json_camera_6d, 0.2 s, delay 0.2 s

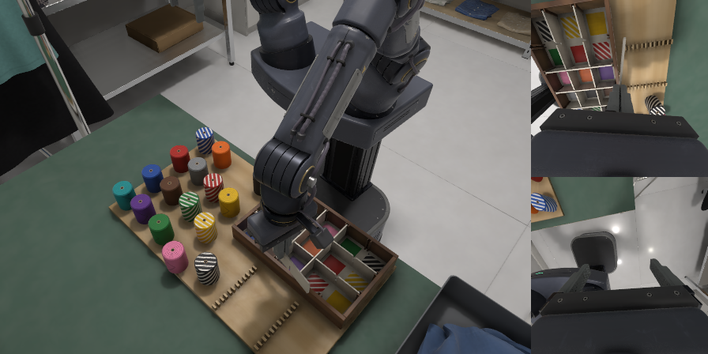R -207 -441 1067, 1 65 76, -66 -56 49, 110. L 29 133 746, 1 65 76, -83 43 -36, 1. Base. Camera 780, -1 -65 -76
{"right": {"position": [-0.207, -0.441, 1.067], "rotation": [-0.747, 0.512, -0.424, -0.665, -0.561, 0.494], "gripper": 0.110}, "left": {"position": [0.029, 0.133, 0.746], "rotation": [0.563, 0.622, -0.544, -0.826, 0.431, -0.363], "gripper": 0.001}, "base": [0.000, 0.000, 0.000]}

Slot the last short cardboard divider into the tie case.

{"right": {"position": [-0.207, -0.441, 1.068], "rotation": [-0.747, 0.511, -0.425, -0.665, -0.561, 0.493], "gripper": 0.110}, "left": {"position": [0.058, 0.129, 0.744], "rotation": [0.290, 0.723, -0.627, -0.957, 0.228, -0.179], "gripper": 0.000}, "base": [0.000, 0.000, 0.000]}
